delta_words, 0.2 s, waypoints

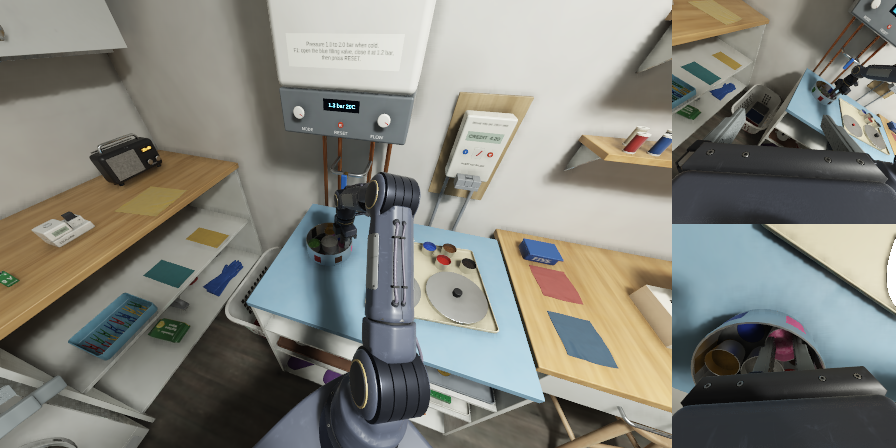R 35 663 631, 0 100 0, 37 0 -93, 24. L -453 400 82, 14 41 90, 94 -35 1, 110. Base. Head -41 41. Camera 1488, 0 66 75, 100 0 0

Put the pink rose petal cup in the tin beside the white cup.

R down 2 open 4 L right 0 tipaway 0 B500500500 E501500
